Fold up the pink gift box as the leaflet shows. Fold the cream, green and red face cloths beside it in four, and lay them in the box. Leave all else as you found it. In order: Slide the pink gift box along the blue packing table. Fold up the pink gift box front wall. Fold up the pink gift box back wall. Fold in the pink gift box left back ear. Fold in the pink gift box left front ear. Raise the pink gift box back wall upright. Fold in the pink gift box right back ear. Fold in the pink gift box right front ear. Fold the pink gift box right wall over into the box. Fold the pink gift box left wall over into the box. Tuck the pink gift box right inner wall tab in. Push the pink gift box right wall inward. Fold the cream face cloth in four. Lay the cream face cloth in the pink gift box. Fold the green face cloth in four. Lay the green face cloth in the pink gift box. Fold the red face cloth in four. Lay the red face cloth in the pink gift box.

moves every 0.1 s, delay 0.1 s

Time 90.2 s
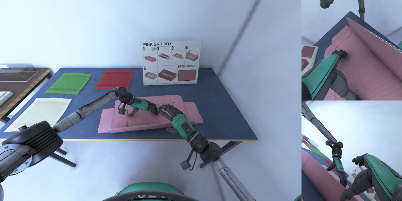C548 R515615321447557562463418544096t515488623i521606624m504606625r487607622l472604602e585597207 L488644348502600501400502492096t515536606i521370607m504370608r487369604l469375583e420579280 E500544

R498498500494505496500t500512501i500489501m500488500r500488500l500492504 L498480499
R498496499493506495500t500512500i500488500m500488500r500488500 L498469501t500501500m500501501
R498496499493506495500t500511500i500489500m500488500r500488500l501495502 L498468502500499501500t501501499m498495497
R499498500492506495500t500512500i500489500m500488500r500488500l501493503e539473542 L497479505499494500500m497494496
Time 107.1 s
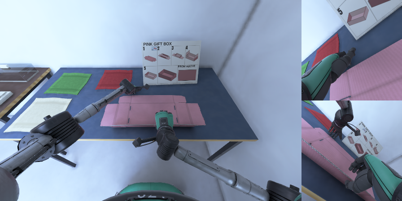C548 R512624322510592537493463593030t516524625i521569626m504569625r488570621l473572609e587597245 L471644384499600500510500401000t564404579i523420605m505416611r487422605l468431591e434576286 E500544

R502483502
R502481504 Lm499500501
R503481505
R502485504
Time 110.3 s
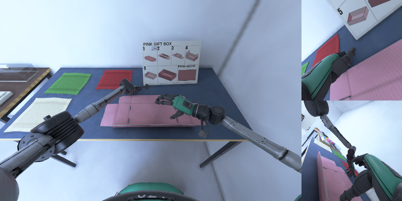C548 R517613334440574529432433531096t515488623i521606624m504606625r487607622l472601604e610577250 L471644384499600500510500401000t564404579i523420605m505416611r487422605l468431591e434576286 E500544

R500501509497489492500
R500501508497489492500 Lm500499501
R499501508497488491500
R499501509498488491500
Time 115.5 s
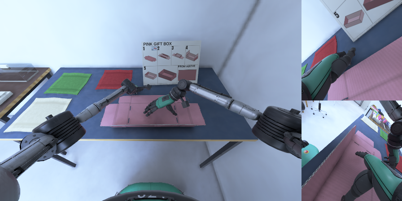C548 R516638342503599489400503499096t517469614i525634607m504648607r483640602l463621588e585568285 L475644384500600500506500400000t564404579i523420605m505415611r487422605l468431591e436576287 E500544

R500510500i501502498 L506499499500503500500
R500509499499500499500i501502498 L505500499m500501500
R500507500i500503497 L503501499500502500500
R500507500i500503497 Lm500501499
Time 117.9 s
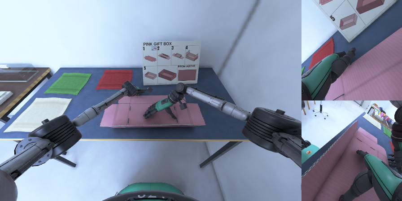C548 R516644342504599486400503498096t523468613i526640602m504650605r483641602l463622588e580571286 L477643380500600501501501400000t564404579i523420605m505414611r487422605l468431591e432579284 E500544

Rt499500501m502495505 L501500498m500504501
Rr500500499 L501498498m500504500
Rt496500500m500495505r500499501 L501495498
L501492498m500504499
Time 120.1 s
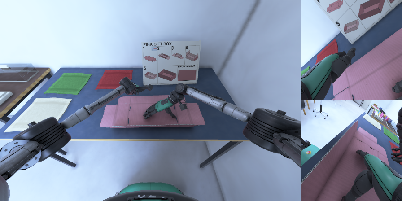C548 R516644341503599486400503498096t515468613i526640602m500649606r483641601l463622588e582571285 L477634373500600500501500400000t564404579i523420605m505416611r487422605l468431591e424579282 E500544

R501504481m506497504 L500501490
R501504477t495502501m506498503 L501500491
R501504476t496503502m506497504 L500500491
R501505477t498504502m505495505 L500501490
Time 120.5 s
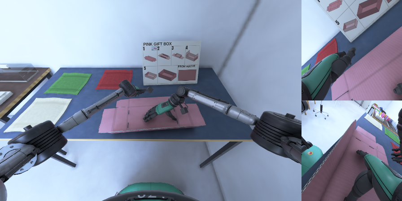C548 R516644335504599486400504499096t508469613i526640602m504650606r483641601l463622588e586571282 L477634370500600500501500400000t564404579i523420605m505416611r487422605l468431591e422580280 E500544

R501505477t501503502m503497503 L500501490
R501506475 L500501491
R501505475t498500499m494502497e514499491 L500501491
R501505476t497500499 L501501491
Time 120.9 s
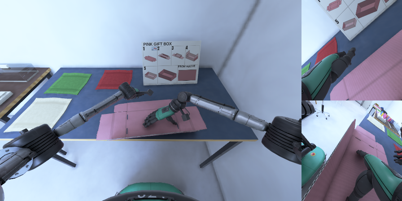C548 R516644326504599487400504499096t503471613i526640602m508650606r483641601l463622588e594571278 L477635365500600500501500400000t564404579i523420605m505416611r487422605l468431591e419581277 E500544

R501505476m494502497 L500501491
R501504476t503499501m497498501r501499502 L500501491
R501504478m500495505r502498503 L500501491
R501504481t503500501m504494506r503498503 L500501490
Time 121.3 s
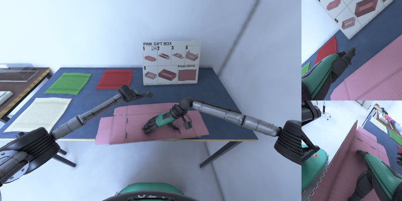C548 R516644318505599487400504499096t498470611i526640602m500652603r482641601l463622588e597570275 L477635362500600500501500400000t564404579i523420605m505416611r487422605l468431591e417582276 E500544

R501504485 L500500491
R501505490 L500500495
R501504495t499503502m503497503r498502497
Rt498504502m504498503r496502497
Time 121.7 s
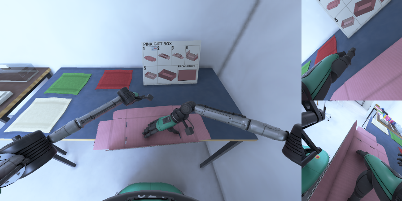C548 R516644313504599487400504499096t499469611i526640602m503650605r484641603l463622588e600570272 L477635358500600500501500400000t564404579i523420605m505416611r487422605l468431591e416583274 E500544

Rt497505502m505498503r495502497
R500504497t497506503m505497503r499499500 L500501500
R500504494499503500500t500504503m504494506r502498502 L500504499
R500504490499506500500t501502502m502494506 L500508499
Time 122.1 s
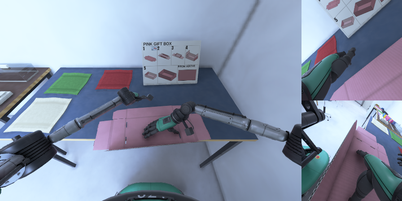C548 R516644312504599487400504500096t496471611i526640602m507651605r481642600l463622588e601570272 L477636358500600500501500400000t564404579i523420605m505416611r487422605l468431591e416583274 E500544

R499505488499507500500 L500510499e500500500
R498505488499507501500 L500509498
R499504491499505501500 L500505499
Rt502501502m494499500
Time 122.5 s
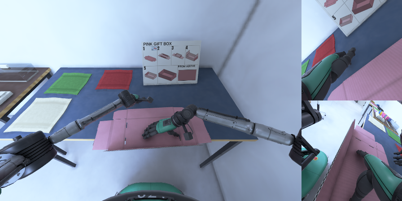C548 R515644309502599487401503509096t493471610i526640602m509649606r483641602l463622588e603570269 L477639358500600500501500400000t564404579i523420605m505416611r487422605l468431591e416583273 E500544

Rt502502502m494500499
Rt501502502
Rt501502502m494497503
R500501499t500503502m494496504r501499501 L500501500
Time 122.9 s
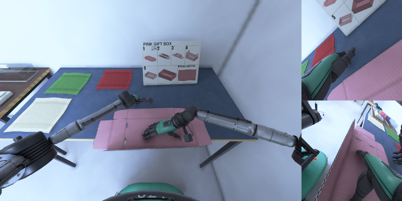C548 R515644308503599486401504510096t492472611i526640602m504650604r483641601l463622588e603570269 L477640358500600500501500400000t564404579i523420605m505416611r487422605l468431591e416583273 E500544

R500497501t499504502m495497504 L500503500
R500495502t495502499m502497503 L500504500
R500493502t493501498m506497503 L500503500
R501492499502502503500r500501500 L500502499
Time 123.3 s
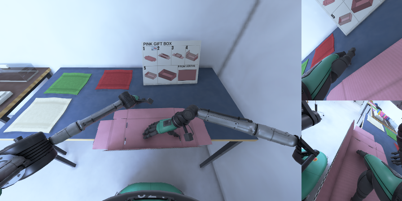C548 R515642308502599486401504510096t488475611i526640602m504647608r484640602l463622588e604569269 L477641357500600500501500400000t564404579i523420605m505416611r487422605l468431591e416584273 E500544

R502492496504504505500t498500499m501501499 L500502499
R502493493505505506500t501499500 L500502499
R502493494505504506500t501499500m498501499r499502498 L501502499
R501495497503502504500
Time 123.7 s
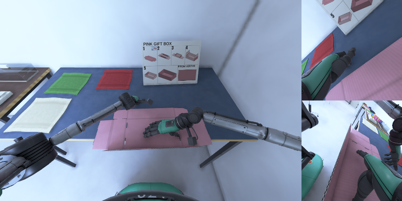C548 R516639307493600493401495516096t486476611i526640602m505648608r483642601l463622588e609568264 L477642357500600500501500400000t564404579i523420605m505416611r487422605l468431591e416584273 E500544

Rr499502497 L500501500
Rr500502497
hold
R500500499r500503497
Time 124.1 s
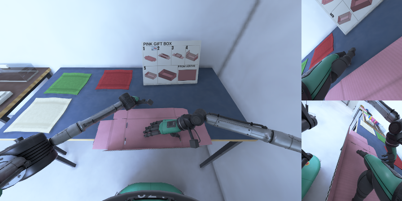C548 R516638307492599493402493517096t486476611i526640602m504648608r483642601l463622588e610567263 L477642357500600500501500400000t564404579i523420605m505416611r487422605l468431591e416584273 E500544

Rt503497499i499499501
Rt511493499i498496503m500496502r501502498l501500499
Rt518491498i496492505m500490502r502496503l502502498
Rt522492496i496495502m500485500r504492504l504503497
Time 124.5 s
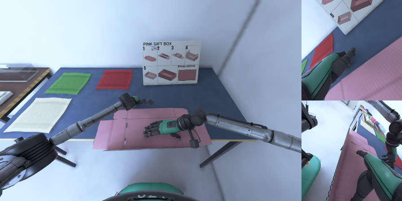C548 R516638306492599493402493517096t497469610i524635605m504642610r484643600l464622587e610567263 L477642357500600500501500400000t564404579i523420605m505416611r487422605l468431591e416584273 E500544

Rt516494497i497495502m499491498r504487505l505503497
Rt508497498r502492502
Rt504499499i500498501m500498499
Rr500499500
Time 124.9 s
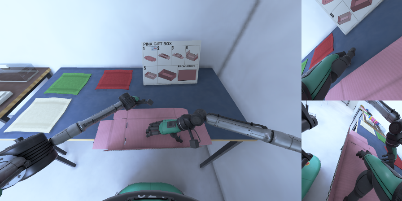C548 R516639306492599493402493517096t514464607i521630607m504631608r487631605l469625584e610567263 L477642357500600500501500400000t564404579i523420605m505416611r487422605l468431591e416584273 E500544

R500500500t502500499
R499503500
R497507499
R497508499
R498508499
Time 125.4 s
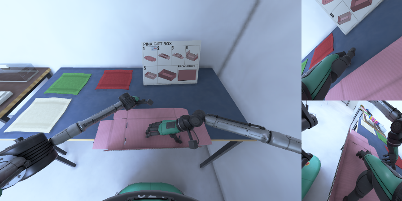C548 R515641306492599493402493517096t515464606i521630607m504631608r487630605l469625584e609569263 L477642357500600500501500400000t564404579i523420605m505416611r487422605l468431591e416584273 E500544

R498506499
R499505499
R500504500
R500504500
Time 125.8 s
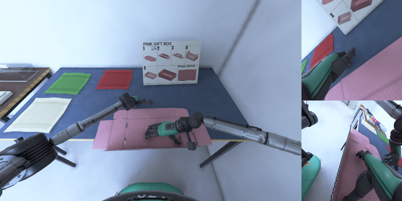C548 R514643306492599493402493517096t515464606i521630607m504631608r487630605l469625584e608570263 L477642357500600500501500400000t564404579i523420605m505416611r487422605l468431591e416584273 E500544

hold
hold
hold
R500500501501500502500
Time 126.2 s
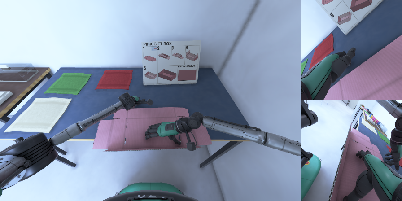C548 R514644306492599493402494517096t515463606i521630607m504631608r487630605l469625584e608570263 L477642357500600500501500400000t564404579i523420605m505416611r487422605l468431591e416584273 E500544

R500499501501500504500
R501499501501500505500t499501501
R501499501501500505500
hold
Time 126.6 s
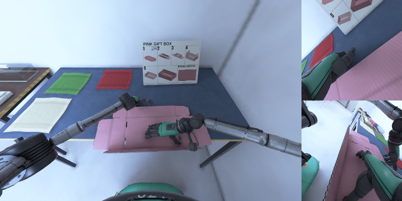C548 R514643307487599494402488517096t516463606i521630607m504631608r487630605l469625584e608570262 L477642357500600500501500400000t564404579i523420605m505416611r487422605l468431591e416584273 E500544

hold
hold
L499500498500499495500
L498500496500499490500
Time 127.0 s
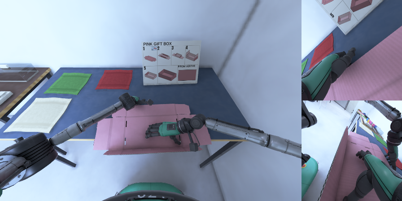C548 R514643307486599495402487517096t516463606i521630607m504631608r487630605l469625584e609570262 L477642357502600500501500400000t564404579i523420605m505416611r487422605l468431591e416584272 E500544

Rt498501501 L498501495500498488500
L498500494500498489500
L499500491500499493500
L500500487
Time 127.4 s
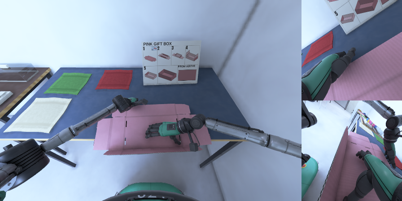C548 R514643307486599495402487517096t515464606i521630607m504631608r487630605l469625584e609570262 L477642354517599500503500400000t564404579i523420605m505416611r487422605l468431591e411585267 E500544

L500500485
L500500485
L500500485
L500500486
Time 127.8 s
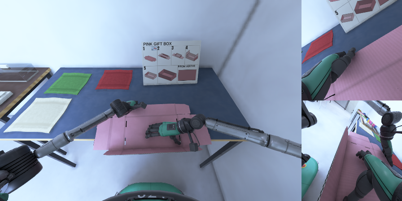C548 R514643307486599495402487517096t515464606i521630607m504631608r487630605l469625584e609570262 L477642348517599501503500400000t564404579i523420605m505416611r487422605l468431591e408586263 E500544

L500500491
hold
L501500499t501501501
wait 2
Lt501501501
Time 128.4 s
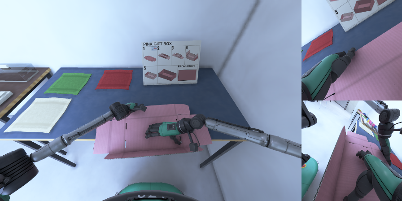C548 R514643307486599495402487517096t515464606i521630607m504631608r487630605l469625584e609570262 L477642345517598500503500400000t564404579i523420605m505416611r487422605l468431591e407586262 E500544

R500499500
R499496500500499500500
R499494500e500495504 Lt501501501
R499493501500499499500t501500500
R500493504501496498500
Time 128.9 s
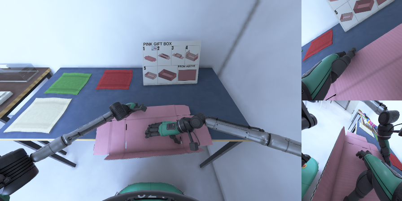C548 R514641307487599495402488516096t514464607i521630607m504631608r487630605l469625584e609569263 L477643345517599500503500400000t565405580i523420605m505416611r487422605l468431591e407586262 E500544

R500494508502492497500 Lt499499499
R499494513504489496500
R499494514504488495500
R499495514503490495500
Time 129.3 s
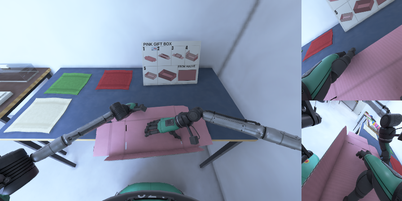C548 R514639312493600498400493501096t515464607i521630607m504631608r487630605l469625584e606568267 L477643345517599500503500400000t564404580i523420605m505416611r487422605l468431591e407586262 E500544

R498498512502494497500
R498500510501496498500
R499502510500497498500
R498503508500498499500
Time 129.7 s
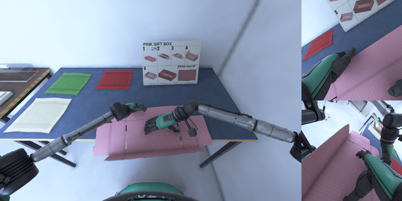C548 R514639317497600499400497493096t515464607i521630607m504631608r487630605l469625584e602569272 L477643345517599500503500400000t564404579i523420605m505416611r487422605l468431591e407586262 E500544

R499505504 L500500499
R500507501
R501508500
R500508499 L500499499
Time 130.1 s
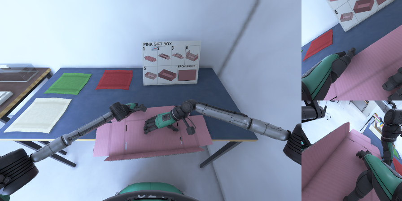C548 R513641318497600499400497492096t515464607i521630607m504631608r487630605l469625584e601570272 L477643345517599500503500400000t564404579i523420605m505416611r487422605l468431591e407586262 E500544

R500508499
R500509500 L500500499
R500510499
R501510499
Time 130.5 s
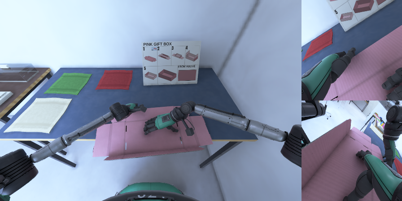C548 R513644318498600500400498492096t515463605i521630607m505631607r487630605l469625584e600571273 L477643345517598500503500400000t564404579i523420605m505416611r487422605l468431591e407587262 E500544

Rm499499501 L500499500
hold
Lm500501500l500501499
Rm498498502
R501508500 L501499502
R501508502 L501499505501501501500l500501499
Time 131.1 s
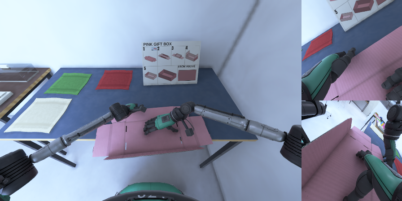C548 R513644318498600500400498492096t515463605i521630607m505631607r487630605l469625584e599571273 L477643345518598500503499400000t564404579i523420605m505416611r487422605l468431591e407587262 E500544

R501508505499502500500m498498503 L502498508501502501500
R501508506t498502502m498497503 L502498511500502501500
R501508508499503500500 L502498513500502501500
R501508509499503500500 L502498513501502500500m500499500
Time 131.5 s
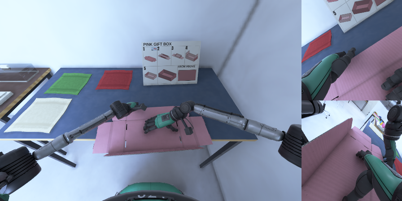C548 R513644320498600500400498494096t517463605i521630607m504632607r487630605l469625584e599572273 L478643348517598499501499400000t564404579i523420605m505417611r487422605l468431591e408586264 E500544

R502508509499503500500 L503498513501503500500e503496510
R502508509499503500500t497502503m498496504 L502498514501503501500l501501499
R501508509499503500500t496503503 L502499513500503501500
R501508507 L502498511500502501500
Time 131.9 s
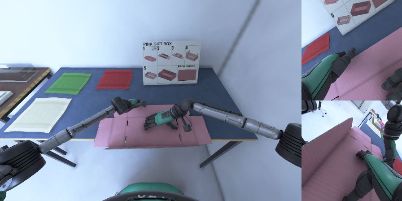C548 R513644324497600500400497499096t517463606i521630607m504632608r487630605l469625584e597572274 L479643354518598499496499400000t564404579i523420605m505416611r487422605l469431591e411584268 E500544

R502508504500501500500m498495503 L502498507
R502508502t495503503
L500499501501500501500
Rt494503503 L499499501l500501499
Rt493503503m498494504
